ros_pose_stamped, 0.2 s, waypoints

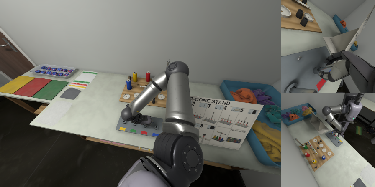R 264 -267 62, -1 -1 -100, -58 -81 2, 25, tips 13 19 104, 20 57 105, 5 58 105, -8 34 55. Base. Head -45 49. Camera 105 -58 656, 46 -47 -75, -71 -70 0
pose: {position: {x: 0.2644, y: -0.2666, z: 0.0620}, orientation: {x: 0.953, y: -0.304, z: -0.001, w: 0.008}}
gripper: {position: 0.0254}
thumb: {thumb_x: 0.0127, thumb_y: 0.0192, thumb_z: 0.1042}
index: {index_x: 0.0198, index_y: 0.0569, index_z: 0.1053}
middle: {middle_x: 0.0054, middle_y: 0.0575, middle_z: 0.1048}
ring: {ring_x: -0.0084, ring_y: 0.0337, ring_z: 0.0551}
base: {forward: 0.0000, left: 0.0000, turn_left: 0.000}
head: {pan: -0.791, tilt: 0.849}

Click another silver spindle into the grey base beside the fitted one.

pose: {position: {x: 0.2642, y: -0.2657, z: 0.0620}, orientation: {x: 0.953, y: -0.304, z: -0.001, w: 0.002}}
gripper: {position: 0.0176}
thumb: {thumb_x: 0.0127, thumb_y: 0.0230, thumb_z: 0.1043}
index: {index_x: 0.0197, index_y: 0.0521, index_z: 0.1053}
middle: {middle_x: 0.0054, middle_y: 0.0527, middle_z: 0.1052}
ring: {ring_x: -0.0085, ring_y: 0.0338, ring_z: 0.0557}
base: {forward: 0.0001, left: 0.0000, turn_left: 0.000}
